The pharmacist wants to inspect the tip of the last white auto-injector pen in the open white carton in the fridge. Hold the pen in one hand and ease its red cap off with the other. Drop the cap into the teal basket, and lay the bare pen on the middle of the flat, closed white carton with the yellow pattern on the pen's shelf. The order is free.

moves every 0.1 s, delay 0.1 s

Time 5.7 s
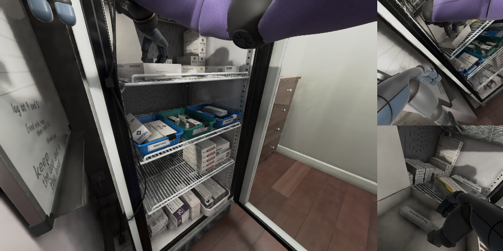C523 R470493381472593523560499580042t517512606i526569606m507569606e531477315 L475482282501600501559500419083t517511604i526408607m507408607e422459235

R501501497501500500500t501516497i500491498m500495499
R501502496t500506499i500497500m500498500
R500503496501500499500t501515497i500489498m500494499
R500503496501501499500t499493501i500501501m500501501
R500503496
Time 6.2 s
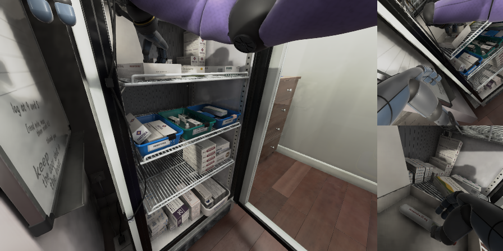C523 R470494380472593524560497580022t518525604i526562605m507562605e532479316 L475482282501600500559500419083t517511604i526408607m507408607e422459235

R500503496501500500500
R501504496501500499500
R501504496
R500504497
R500503498501500500500
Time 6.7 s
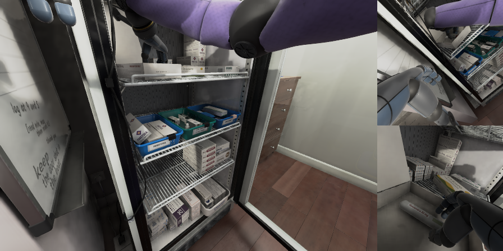C523 R470497379473593525561496579035t516515605i526566607m507566607e532481316 L475482282501600501559500419083t517511604i526408607m507408607e422459235

R501503498
R501503498
R501504499
R500504499
R501504498
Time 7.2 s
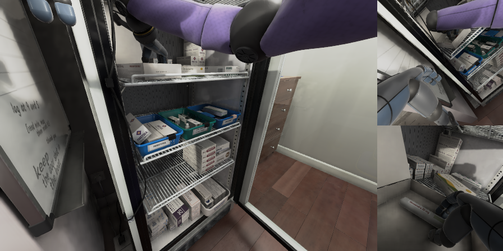C523 R470500379473593526560495579035t516515605i526566607m507566607e533483316 L475482282501600501559500419083t517511604i526408607m507408607e422459235

R501498498
hold
hold
R500499498
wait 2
R500498499t500505500i500495500m500495500
hold
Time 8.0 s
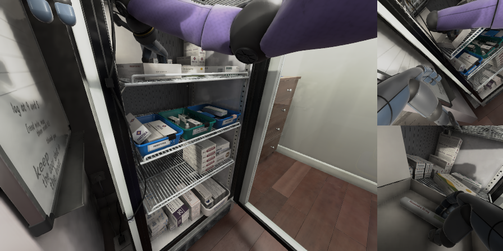C523 R470500379473593526561495579036t516515605i526566607m507566607e533483316 L475482282501600501559500419083t517511604i526408607m507408607e422459235

Rt500505500i500495500m500495500
R501498498t500504500i500495500m500495500
Rt500503500i500495500m500495500
Rt500503500i500495500m500495500
Rt500503500i500495500m500495500
